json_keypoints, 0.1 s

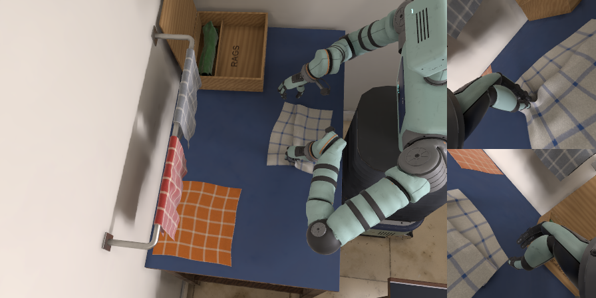R 424 -90 86, 1 5 -100, 100 7 1, 30, tips 13 18 105, 18 61 105, 4 61 106. L 395 119 28, -1 -3 -100, -100 4 0, 0, tips 12 -34 105, 21 -40 105, 4 -43 106. Base. Camera 455 640 1364, 13 -37 -92, -99 -12 -9
{"right": {"points": [423.1, -96.5, 206.0, 399.0, -92.0, 85.9, 449.1, -88.8, 86.4], "thumb": [12.7, 17.8, 104.7], "index": [17.9, 60.6, 105.2], "middle": [3.6, 60.5, 105.5]}, "left": {"points": [396.0, 122.8, 147.9, 385.4, 119.5, 28.0, 405.4, 118.8, 28.0], "thumb": [11.9, -33.8, 105.2], "index": [21.4, -39.9, 104.8], "middle": [4.1, -42.9, 105.8]}, "base": [0.0, 0.0, 0.000]}

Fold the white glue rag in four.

{"right": {"points": [422.1, -96.9, 205.8, 398.0, -92.3, 85.7, 447.9, -89.0, 86.3], "thumb": [12.9, 17.7, 104.4], "index": [17.9, 60.8, 105.2], "middle": [3.7, 60.6, 105.5]}, "left": {"points": [395.1, 122.7, 147.2, 384.5, 119.4, 27.3, 404.5, 118.7, 27.2], "thumb": [14.6, -51.0, 98.7], "index": [16.9, -31.0, 100.7], "middle": [4.2, -36.4, 102.7]}, "base": [0.1, -0.2, 0.000]}
